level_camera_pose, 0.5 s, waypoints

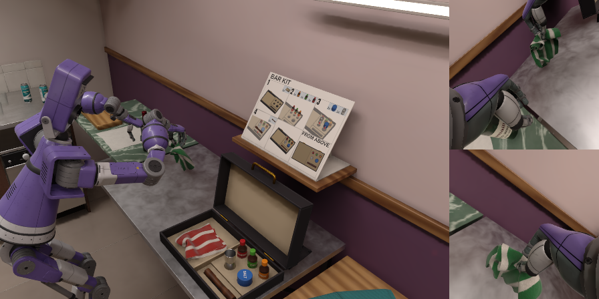R -231 891 1680, 11 99 9, 80 -14 58, 2, tips 15 33 125, 17 51 125, 3 49 126, -13 47 121. L -464 927 1803, 0 100 0, -98 0 -19, 24, tips 15 -27 124, 21 -66 125, 4 -66 125, -13 -67 122. Base. Camera 1077, 0 48 88, 100 0 0
R442723670511599509580486558002t500500500i500500500m500500500r500500500 L384732701500600500402500481024t500500500i500500500m500500500r500500500 B500500500

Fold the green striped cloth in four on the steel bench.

R433734663517598512579479558000t503525491i502486494m502491495r500501500 L384732701500600500402500481025m500499500
